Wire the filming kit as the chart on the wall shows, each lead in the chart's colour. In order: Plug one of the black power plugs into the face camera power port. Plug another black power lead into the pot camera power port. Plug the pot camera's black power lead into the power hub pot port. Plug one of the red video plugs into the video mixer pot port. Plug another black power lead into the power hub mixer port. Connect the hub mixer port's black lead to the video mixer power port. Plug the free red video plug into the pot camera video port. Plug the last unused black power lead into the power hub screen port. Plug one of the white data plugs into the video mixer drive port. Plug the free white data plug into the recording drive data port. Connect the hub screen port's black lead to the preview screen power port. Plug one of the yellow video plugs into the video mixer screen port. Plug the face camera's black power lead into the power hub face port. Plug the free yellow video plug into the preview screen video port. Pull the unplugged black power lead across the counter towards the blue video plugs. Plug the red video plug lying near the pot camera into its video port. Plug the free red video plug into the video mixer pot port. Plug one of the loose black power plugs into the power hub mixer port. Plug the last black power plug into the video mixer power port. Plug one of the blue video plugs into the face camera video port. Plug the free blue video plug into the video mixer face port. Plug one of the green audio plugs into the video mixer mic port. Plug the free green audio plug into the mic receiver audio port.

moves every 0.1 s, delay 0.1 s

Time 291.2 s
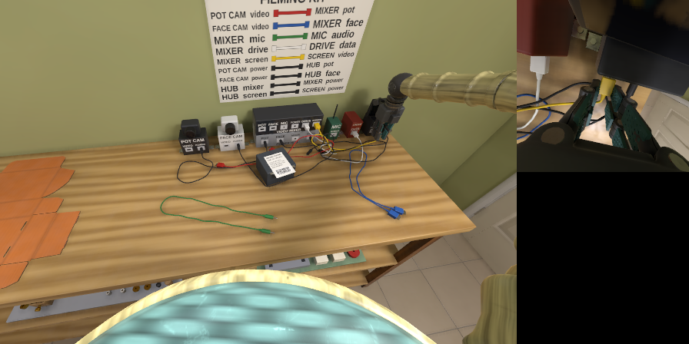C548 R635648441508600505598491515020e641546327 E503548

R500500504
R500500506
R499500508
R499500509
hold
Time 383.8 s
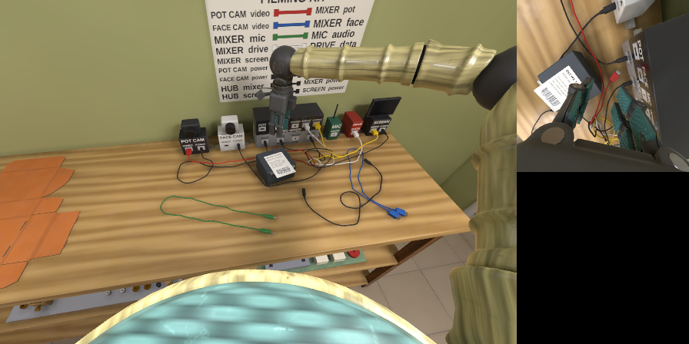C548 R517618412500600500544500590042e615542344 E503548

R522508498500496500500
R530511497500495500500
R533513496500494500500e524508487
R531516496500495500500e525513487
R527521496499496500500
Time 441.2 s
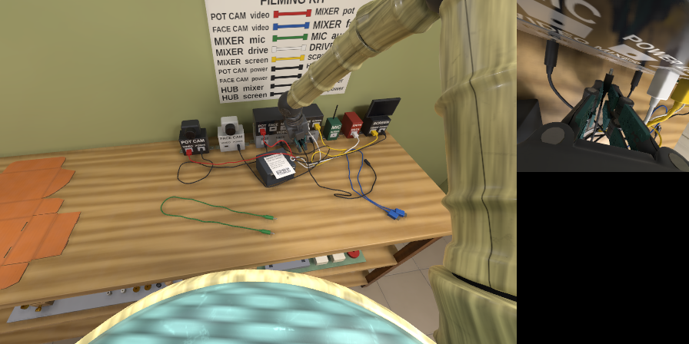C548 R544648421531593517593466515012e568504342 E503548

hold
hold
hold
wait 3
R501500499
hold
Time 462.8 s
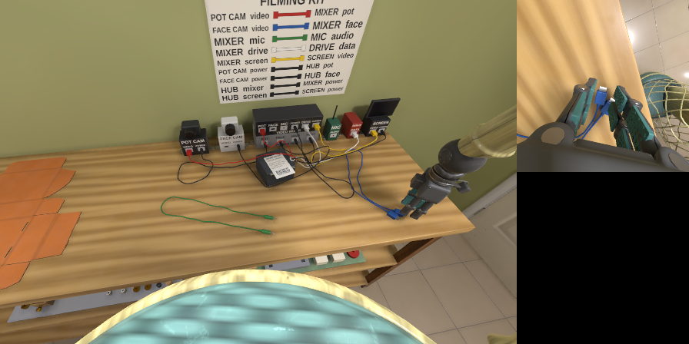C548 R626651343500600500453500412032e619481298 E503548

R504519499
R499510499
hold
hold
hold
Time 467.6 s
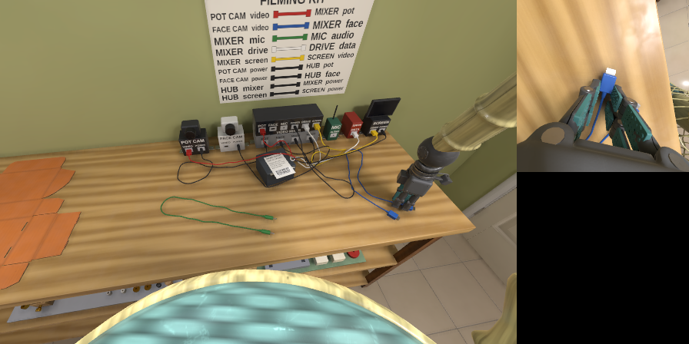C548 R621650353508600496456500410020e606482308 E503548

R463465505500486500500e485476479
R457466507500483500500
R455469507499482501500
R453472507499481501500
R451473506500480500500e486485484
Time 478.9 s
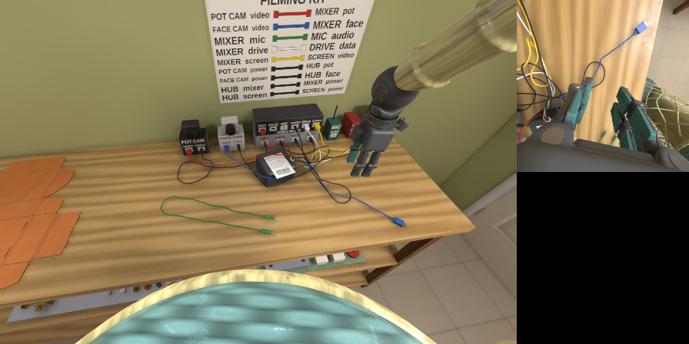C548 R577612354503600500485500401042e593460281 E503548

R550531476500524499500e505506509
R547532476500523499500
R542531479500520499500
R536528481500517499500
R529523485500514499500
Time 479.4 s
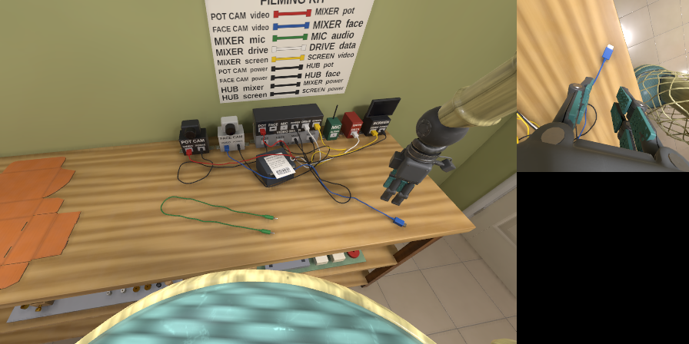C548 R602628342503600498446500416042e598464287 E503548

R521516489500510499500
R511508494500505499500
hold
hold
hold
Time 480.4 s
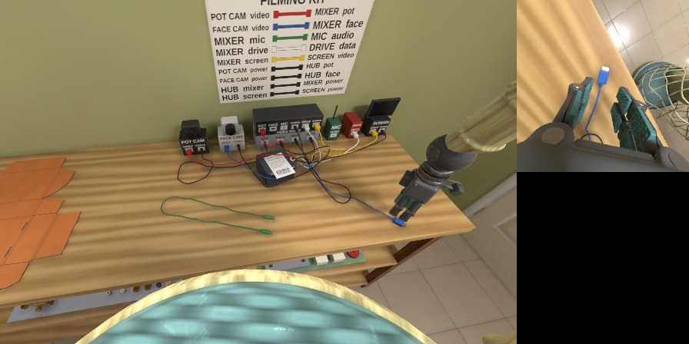C548 R611644339503600498438500422042e603474301 E503548

R501527502500499500500
R500520500
R500513499
R500506500
hold
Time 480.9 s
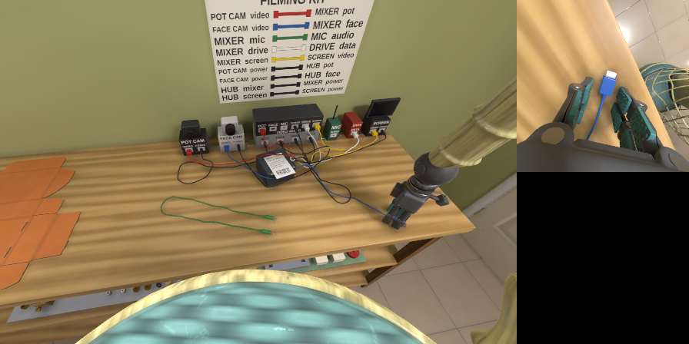C548 R612655340503600498439500421042e603481310 E503548

hold
hold
R499501500500500499460
R499501499500500499460
R499501500500500500460
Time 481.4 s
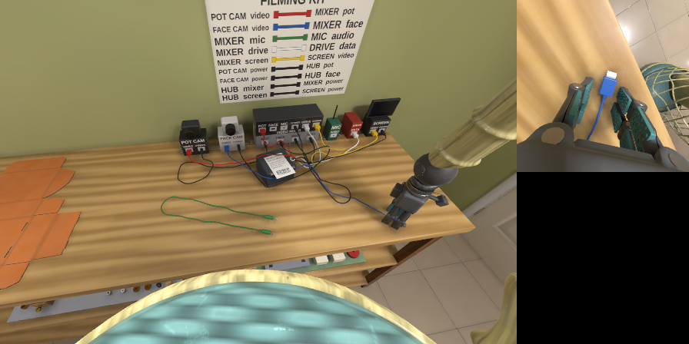C548 R611655340503600498439500421037e603481310 E503548

R501502501500500500473
hold
R500501500
hold
hold
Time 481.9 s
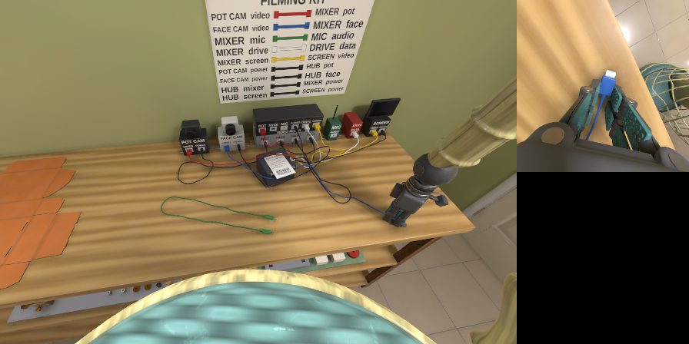C548 R612655340503600498439500421020e603481310 E503548

R498489503500499500500
R495476509500496500500
R491468521500487500500e501483476
R487467533500478500500e506488478
R486469541500473500500e511493482
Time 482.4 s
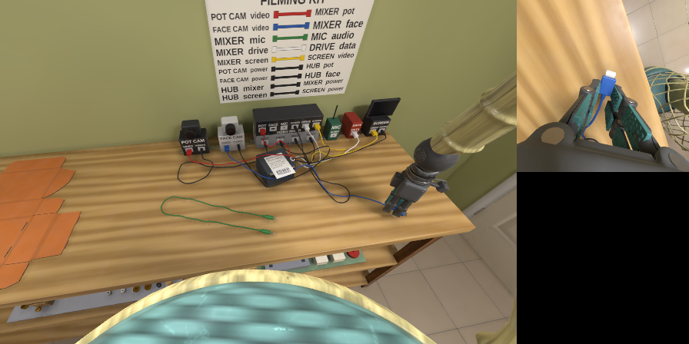C548 R608643349503600498455500411020e604475302 E503548

R485472543500472500500e515498487
R482473543500471500500e516502491
R478473542500471500500e515505495
R474475541500471500500
R469478539500471500500
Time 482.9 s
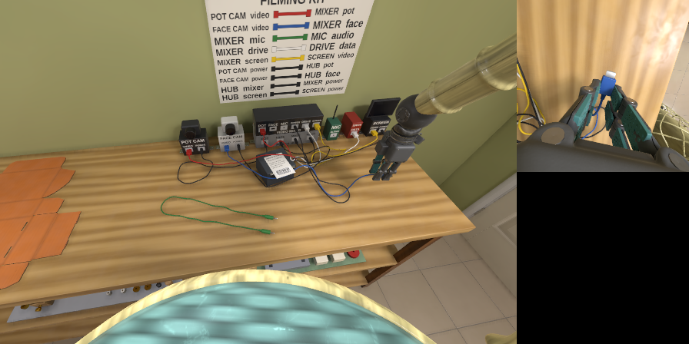C548 R597628372504600500509499400020e610476298 E503548

R465481536500471500500
R461483533500472501500e504510512
R458484531501473501500e502511514
R457486530501474501500e497511517
R455487529500474500500e494511519
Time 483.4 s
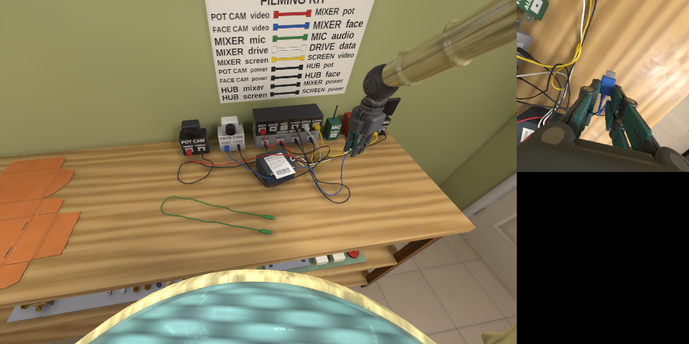C548 R576619390503600502558500418020e609481306 E503548

R454486528500474500500
R457481525500476501500
R459477522500477501500
R457481520501476500500e490509516
R452489520501474500500
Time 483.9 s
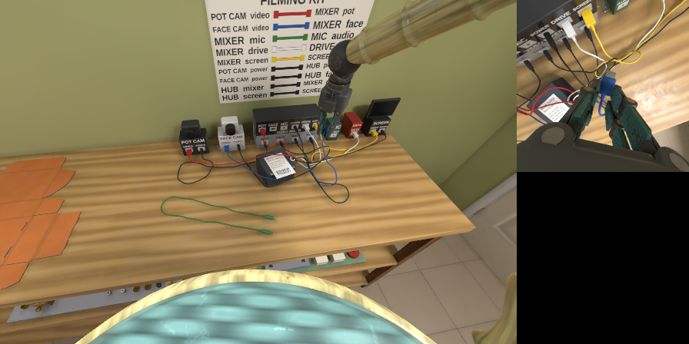C548 R552609403503600503589499454020e604485315 E503548

R449497520500473501500
R448500520500472501500e482518527
R449502519500472500500e481520527
R452506518500473500500e479521527
R463521514500479501500e482522525
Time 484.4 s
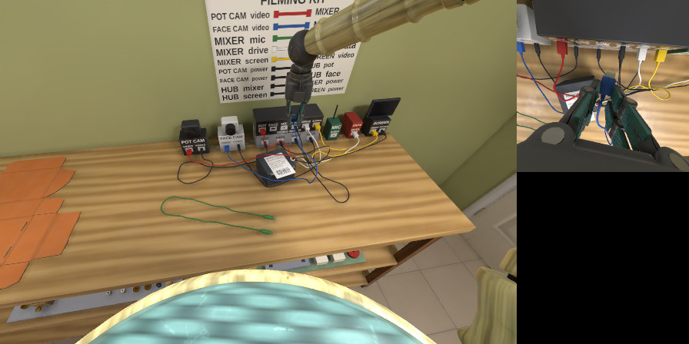C548 R525609414501600503600499504020e593495329 E503548

R476535509501487501500e487522523
R490542504501494501500e492521518
R499541500e495518514
R502533499e497514510
R501521499e497509507
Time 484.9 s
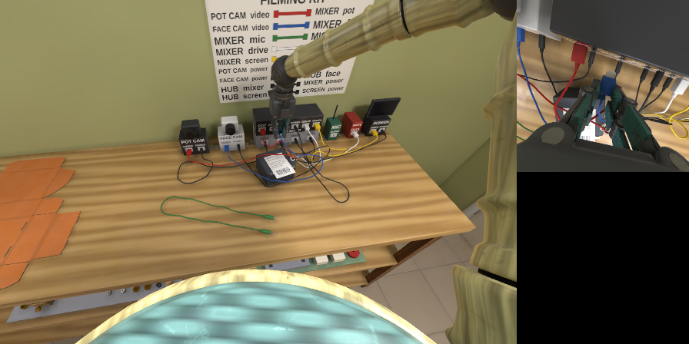C548 R518628416499600503599500517020e587505339 E503548

R500511499e498505504
Re499502502
hold
hold
hold
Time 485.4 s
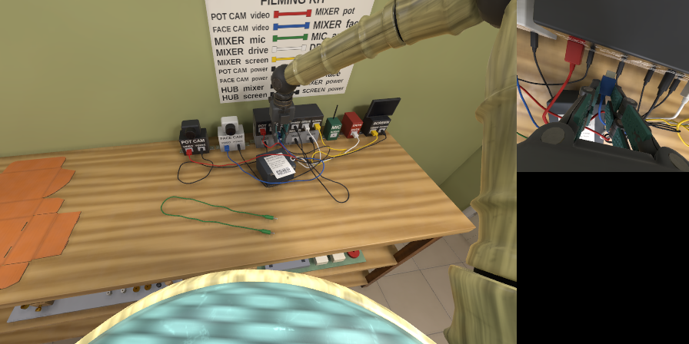C548 R519631416499600504599500516020e587507340 E503548

hold
R500500499
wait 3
R497499499
R494499500
R493499505500500499500
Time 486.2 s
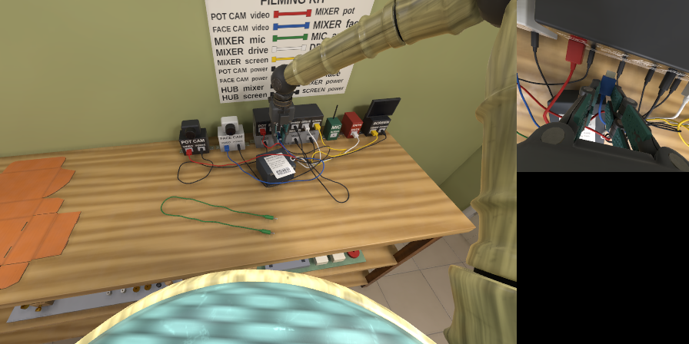C548 R517631416499600504599500516020e586506340 E503548

R494499510
R496499510
R498499508
R499500505
R499500504
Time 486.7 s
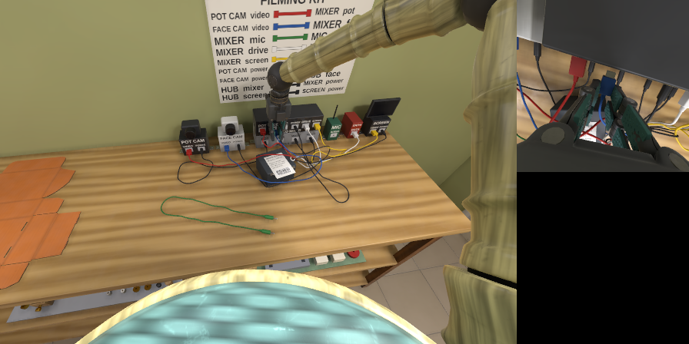C548 R516631420500600503599500516020e583508342 E503548

R499500504
R499500504e502504502
R499500504
R499500505
R499499507
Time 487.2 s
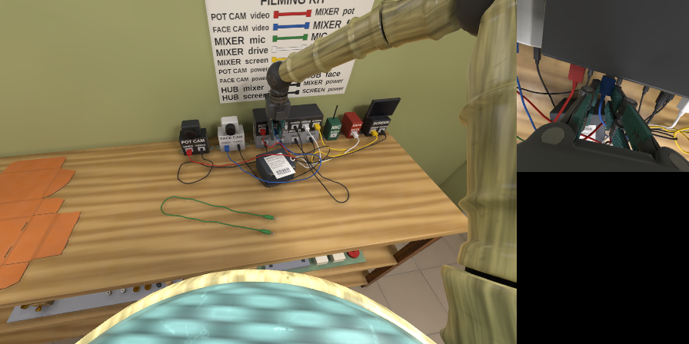C548 R515631422500600503599500517020e583510343 E503548

R499499508
R499499508
R499499509
hold
hold
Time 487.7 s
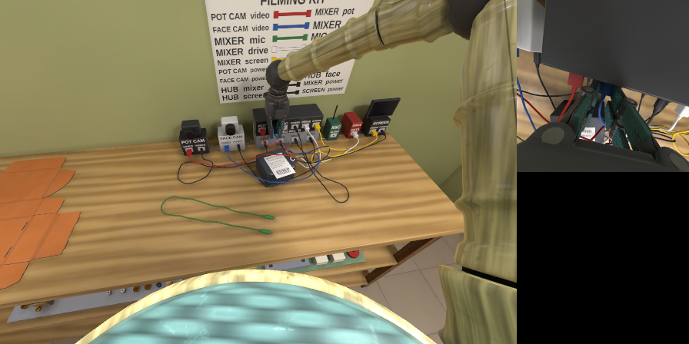C548 R515631424500600502599500517020e582512344 E503548

R500499502
R501499500
R501499498
hold
hold
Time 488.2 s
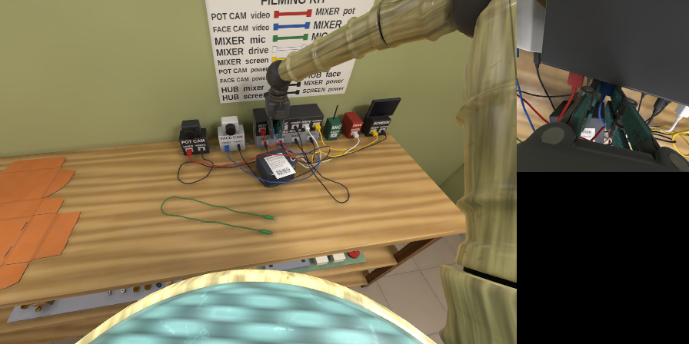C548 R515631423500600503599500517020e583510343 E503548

R500499499
hold
hold
hold
R500499500
hold
hold
hold
R500500500
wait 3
R500500500500500500522
hold
hold
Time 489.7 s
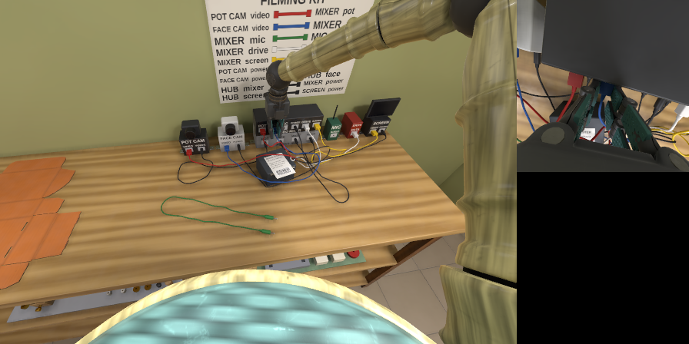C548 R515631424500600503599500517034e583511344 E503548

hold
R499498499
R500487496
R501473492
R501456491500501500500e509476482
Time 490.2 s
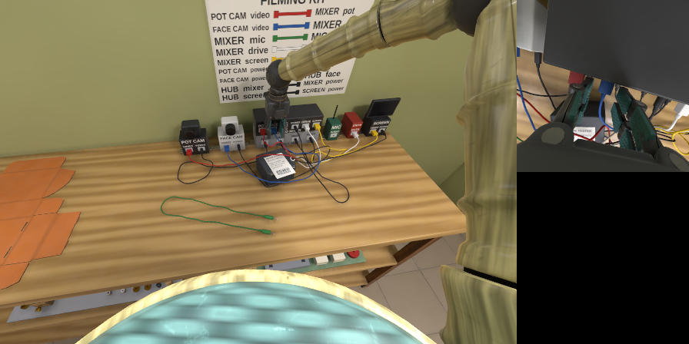C548 R515628422500600503599500516042e584507341 E503548

R500447490500504500500e508473480
R497450479500513500500e503465474
R493460463500524500500e495458468
R491475450500534500500e487455464
R490488441500540500500e479455462
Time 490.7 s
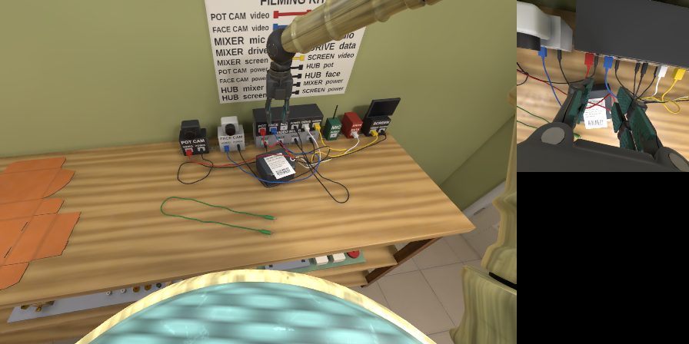C548 R513604410500600505600500491042e583487325 E503548

R489496438499542500500
R489499438499543500500
R489503438499543501500e462463460
R489507438499542501500e461469462
R491516440499540500500e455475466
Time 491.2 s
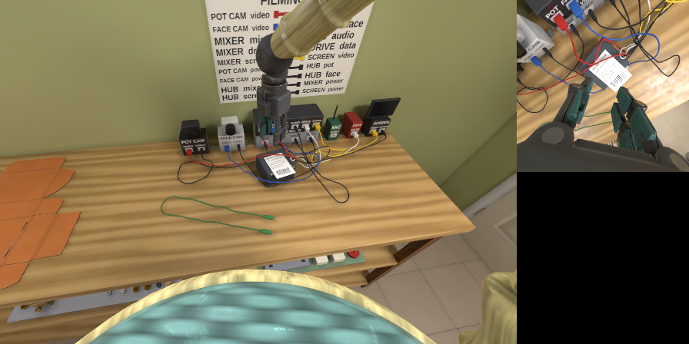C548 R508603376503600503563501422042e564465303 E503548

R491525445499538500500e451483473
R491535450499535500500e449492483
R492541454500531500500e449500493
R494543462500526500500e453506502
R495541469500521501500
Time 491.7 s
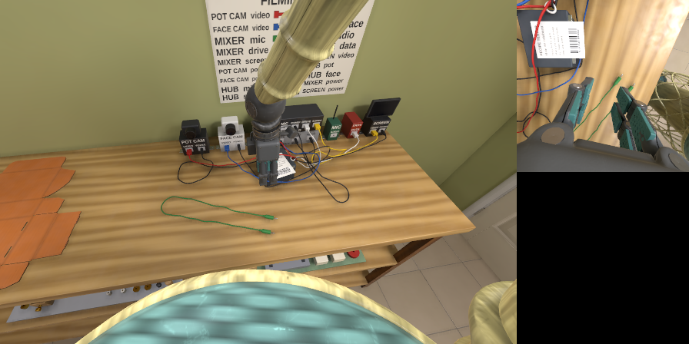C548 R504621348504600501502501400042e536461295 E503548

R496534476499516501500
R497525483499511500500
R499514491500506500500
hold
hold
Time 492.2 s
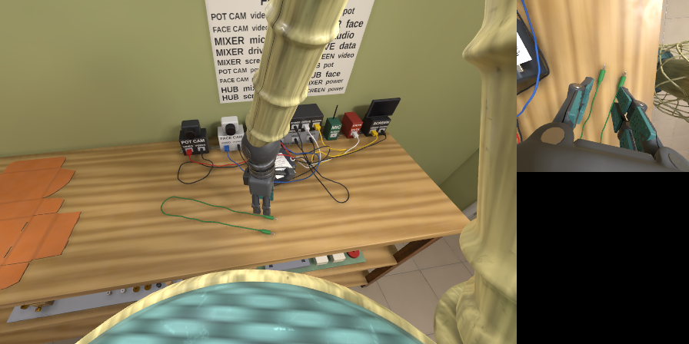C548 R502635338504600499479500402042e524466298 E503548

hold
hold
R499500500e509500504
Re516501508
Re519501510
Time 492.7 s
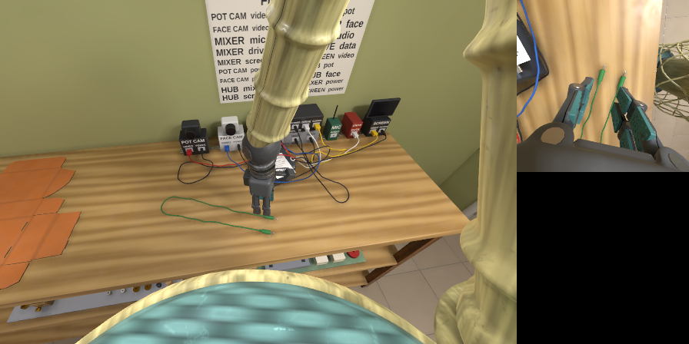C548 R502634339504600499479500402042e528466300 E503548

Re520502510
Re520503510
R500500499e521503511
R500505500500500500491e514505513
R501514502e500510514
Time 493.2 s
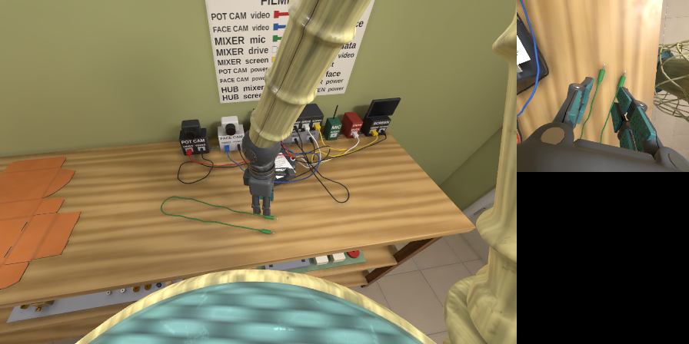C548 R502635338504600499479500402042e538468306 E503548

R501523504
R501530505500501500500
R501532504
R501529503
R500523502
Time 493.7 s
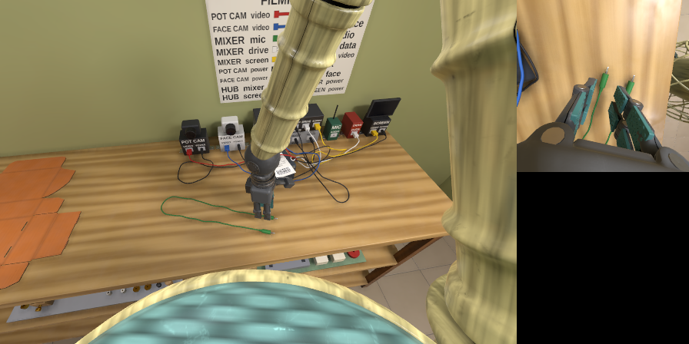C548 R503649340504600499479500402033e528477316 E503548

R500517501
R500511500
hold
hold
hold
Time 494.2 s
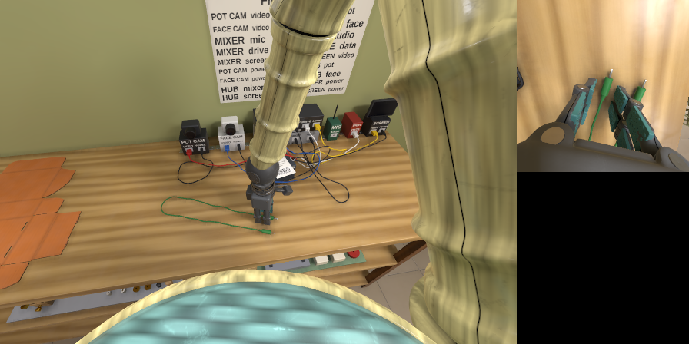C548 R503655341503600499479500402033e524481319 E503548

R501501499500500500467
hold
hold
hold
hold
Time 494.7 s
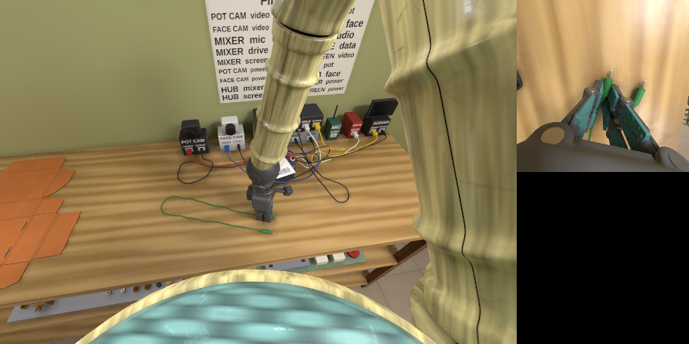C548 R503655341503600499479500402012e524481319 E503548

hold
R500488502500499499500
R504475504500496499500
R519470508500488500500
R535472512500481500500
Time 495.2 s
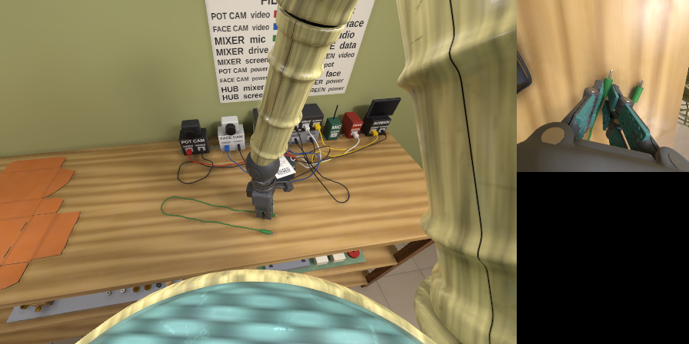C548 R505648342504600500484500401011e533475315 E503548

R544475516500478500500e570487496
R546476518500477500500e576491495
R545476517499476499500
R544475518499475499500
R542476521500475499500e575505486
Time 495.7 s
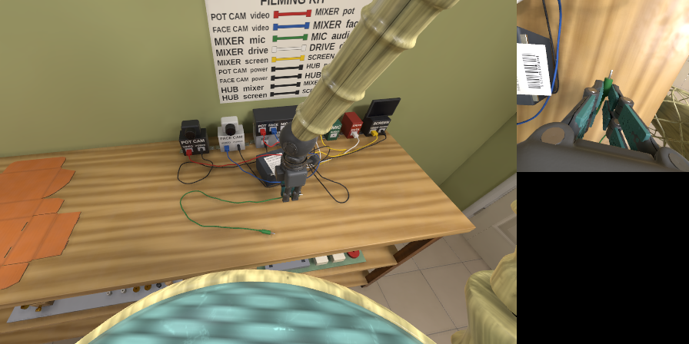C548 R528635351503600501527500404011e574471311 E503548

R540476526500474499500
R534476532500472499500
R526475539500471499500
R514478545500472499500e542524504
R503481550500473499500e529526513
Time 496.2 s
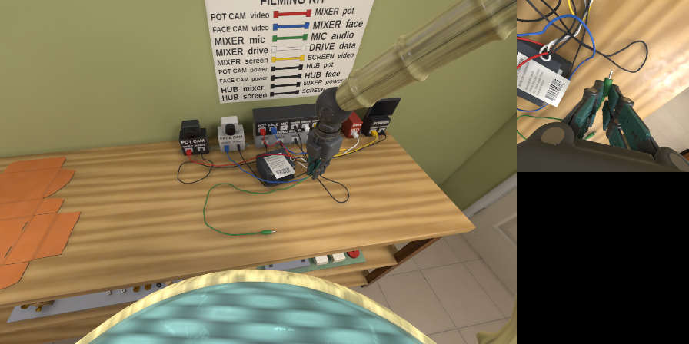C548 R546621369502600502571500429011e607480307 E503548

R495485551500475500500e513524520
R488486552500476500500e503523524
R484488552501475500500e497524527
R482491551501475500500e493525529
R479496549501474500500e489526531
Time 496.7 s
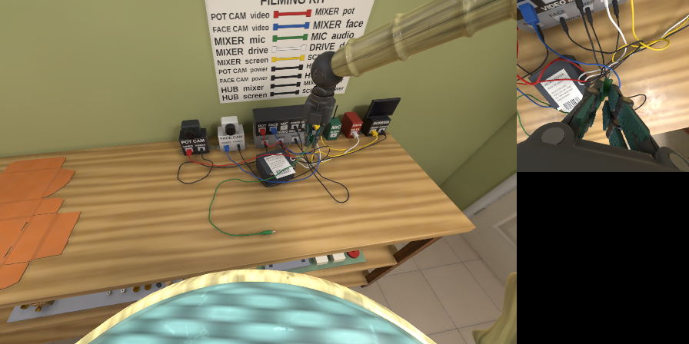C548 R542613396501600503595500470011e610494320 E503548

R476501548501473500500e485528533
R476511544501475500500e483530533
R479521538501478500500
R487532523501486500500
R495537509
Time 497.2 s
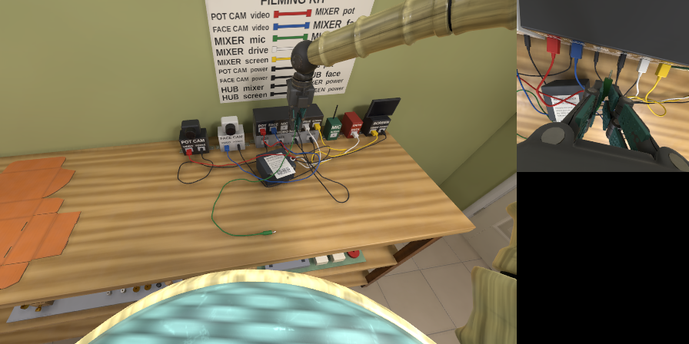C548 R531619419500600502599500514011e601509336 E503548

R499531501e498515510
R499522498
R499512499
hold
hold
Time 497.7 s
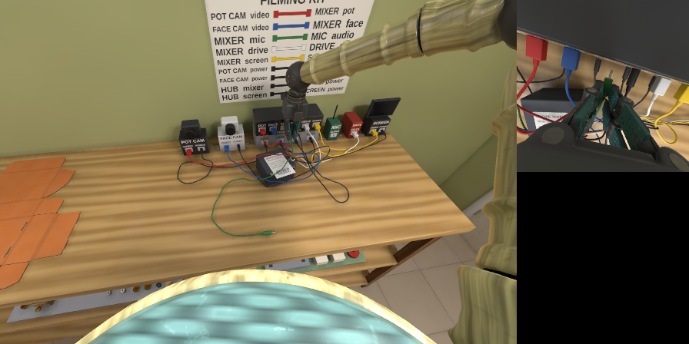C548 R530631420500600503599500516011e600514339 E503548

hold
R496500499
R492500499
R492499499
R495499499
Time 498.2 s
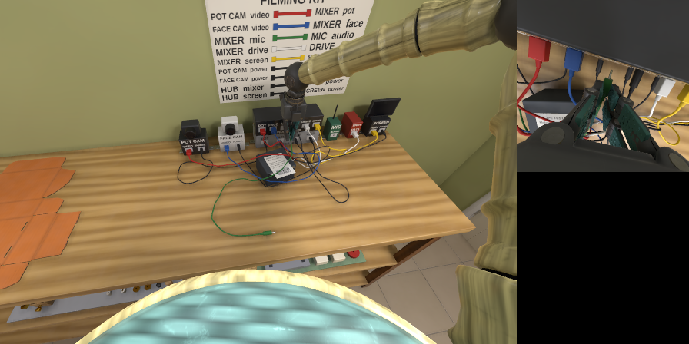C548 R528631420500600503599500516011e599514340 E503548

R497500502
R498500504
R499500505
R499499504
R499499504
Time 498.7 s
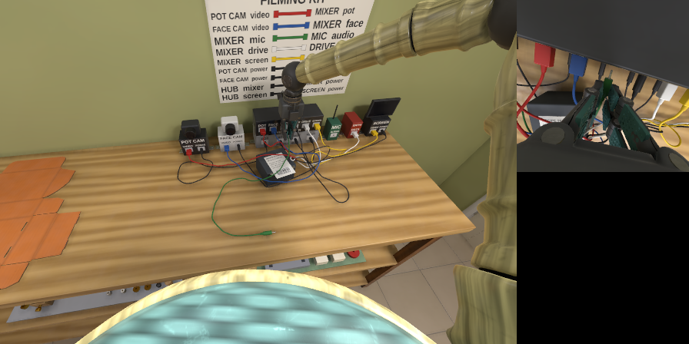C548 R527631421500600503599500516011e597514341 E503548

R499499504
R499500505
R499500505
R499499505
R499499506
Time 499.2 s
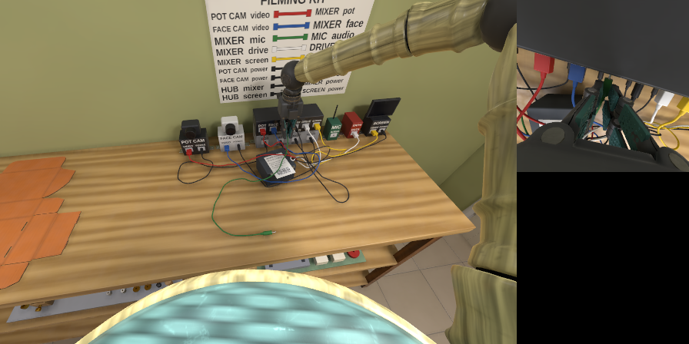C548 R527631424500600503599500516011e596515342 E503548

R499499507
R499499507
R499499507e501504502
R499499508
R499499508
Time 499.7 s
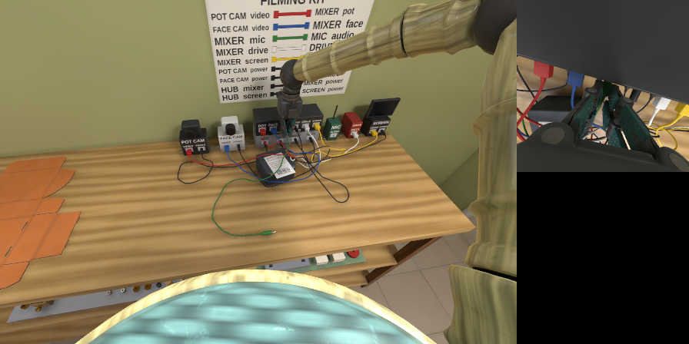C548 R526631426500600502599500516011e596518344 E503548

hold
hold
R500499502
R501499499
hold
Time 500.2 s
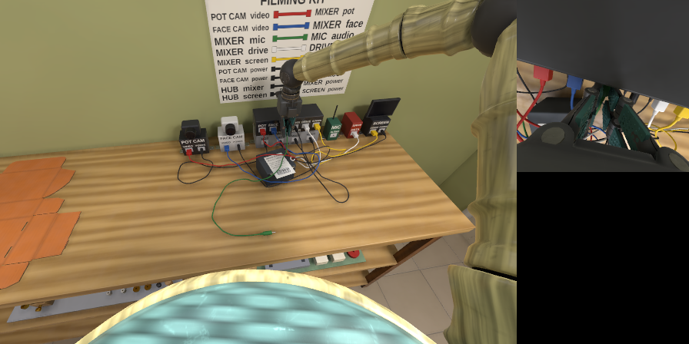C548 R526631426500600503599500516011e596517343 E503548

R501498498
R500498498
R500498498500500500500
hold
hold
R500499499
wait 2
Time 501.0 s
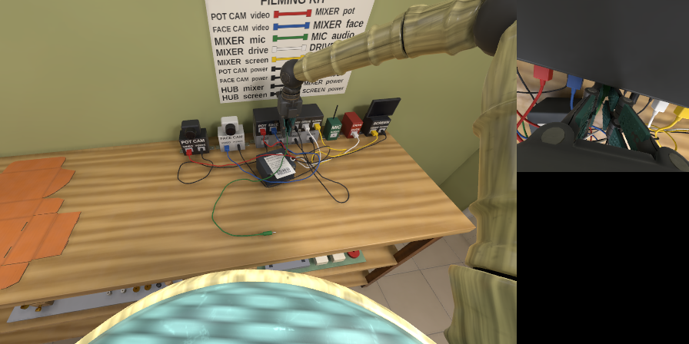C548 R526631426500600503599500516011e596517343 E503548

hold
R500499500
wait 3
R500500500500500500530
hold
hold
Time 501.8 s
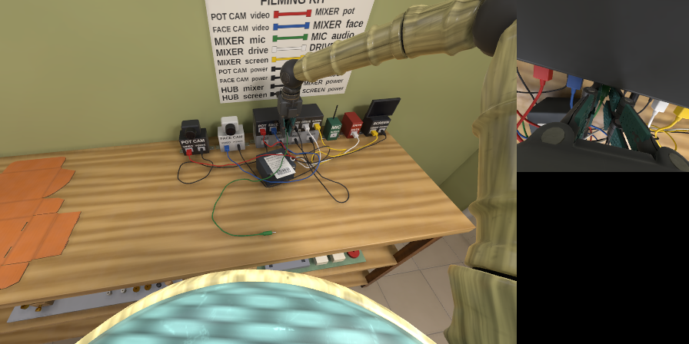C548 R527632426500600503599500516035e596517343 E503548

hold
R500496498
R500484495
R501469491
R501454487500501500500e510476482
